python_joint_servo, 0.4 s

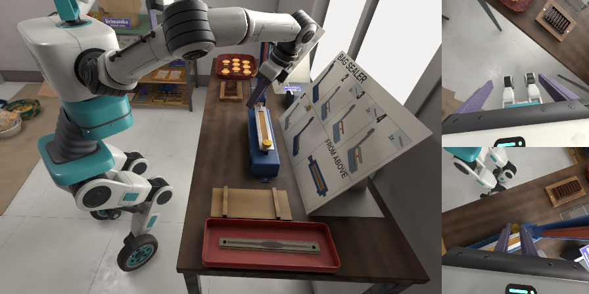R joints -26 124 11 75 -34 91 -113, 412 -446 116, -11 37 -92, 96 26 -1, 24. L joints 127 13 -92 90 -54 97 -102, 373 6 210, 0 0 -100, 0 -100 0, 128. Torso joints 213. Base. Camera -115 -870 504, 51 55 -66, 74 -67 1
right.servo_j([-0.459, 2.166, 0.200, 1.313, -0.600, 1.582, -1.967])
right.gripper.move(0.024)
left.servo_j([2.215, 0.231, -1.598, 1.564, -0.944, 1.691, -1.779])
left.gripper.move(0.128)
torso.move(0.213)
base.move(0.000, 0.000, 0.000)

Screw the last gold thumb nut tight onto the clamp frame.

right.servo_j([-0.742, 2.301, 0.357, 1.002, -0.563, 1.741, -2.316])
right.gripper.move(0.016)
left.servo_j([2.215, 0.231, -1.598, 1.562, -0.943, 1.691, -1.779])
